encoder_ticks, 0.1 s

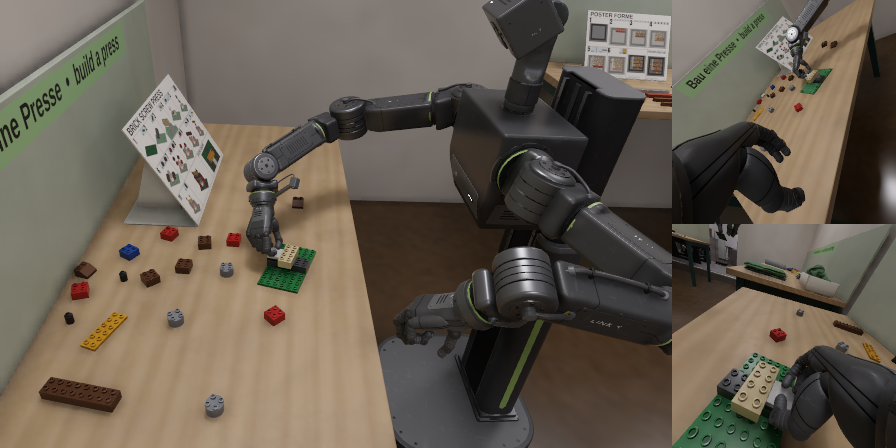R joints 76 20 -93 63 124 -55 -35, 541 16 40, -37 16 -92, 35 94 2, 3, tips 15 28 90, 15 50 91, 5 37 63, -9 34 55, -18 33 50. L joints 102 118 -88 122 111 -72 -32, 310 440 202, 0 0 -100, -82 57 0, 40, tips 12 -13 104, 20 -65 105, 6 -65 105, -9 -34 56, -18 -33 50. Torso joints 616. Base. Camera 520 915 737, -10 -82 -56, -99 7 8
2914,2272,992,2765,3455,1420,1648,3,15,28,90,15,50,91,5,37,63,-9,34,55,-18,33,50,3210,3396,1043,3438,3307,1232,1688,40,12,-13,104,20,-65,105,6,-65,105,-9,-34,56,-18,-33,50,616,0,0,2048

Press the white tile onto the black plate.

2913,2268,978,2756,3469,1427,1635,3,14,27,90,15,51,92,5,37,63,-9,34,55,-18,33,51,3211,3394,1045,3437,3308,1231,1689,40,12,-13,104,20,-66,105,6,-65,105,-9,-34,56,-18,-32,49,615,0,0,2048
